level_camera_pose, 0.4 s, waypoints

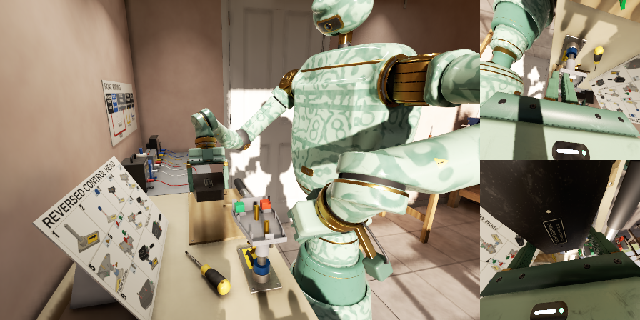R -98 283 680, 8 91 -41, 98 1 21, 96. L 124 263 389, -14 77 63, -98 0 -22, 8. Base. Camera 455, 0 28 96, 100 1 0
R475571420508591459598501521096 L531566347486577563402500478008 B500500500

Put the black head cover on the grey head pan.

R484555407508590458598501522091 L531566347486577563402500478000
